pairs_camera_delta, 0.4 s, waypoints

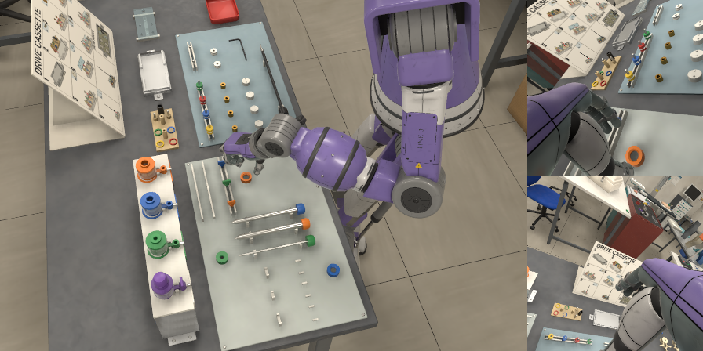R -59 -406 1087, 0 57 82, -99 -9 6, 96, tips 15 -12 123, 21 106 124, 4 106 125, -13 107 122. L -44 -27 1333, 0 57 82, 85 44 -30, 49, tips 15 -15 125, 24 -78 125, 6 -79 125, -10 -40 66. Base. Camera 1141, 0 -57 -82

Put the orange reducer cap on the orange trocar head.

R: position x=-1 y=+1 z=+0 rotation rx=+0.0 ry=+0.0 rz=+0.0 | L: position x=+2 y=+14 z=+21 rotation rx=-0.1 ry=-0.4 rz=-0.5 grip=+1 thumb thumb_x=+0 thumb_y=-2 thumb_z=+0 index index_x=+0 index_y=+1 index_z=+0 middle middle_x=+0 middle_y=+1 middle_z=+0 ring ring_x=+0 ring_y=+0 ring_z=+0 | base forward=+0 left=+0 turn_left=+0.0
